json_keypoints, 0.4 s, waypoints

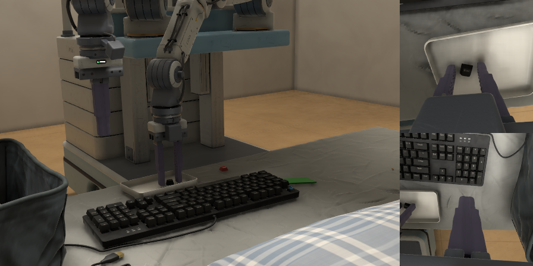R 669 -486 190, 0 0 -100, -8 -100 0, 0. L 574 -296 24, 1 0 -100, -7 -100 0, 32. Camera 1531 -820 405, -82 52 -24, 54 84 -3
{"right": {"points": [668.3, -486.1, 310.2, 669.4, -475.8, 190.2, 667.9, -495.7, 190.2]}, "left": {"points": [572.3, -296.1, 143.9, 571.8, -322.0, 23.9, 575.7, -270.3, 23.9]}}

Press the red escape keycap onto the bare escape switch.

{"right": {"points": [668.1, -485.3, 310.3, 668.4, -475.4, 190.3, 667.0, -495.8, 190.3]}, "left": {"points": [570.8, -288.1, 179.9, 570.0, -313.9, 59.9, 573.9, -262.3, 59.9]}}
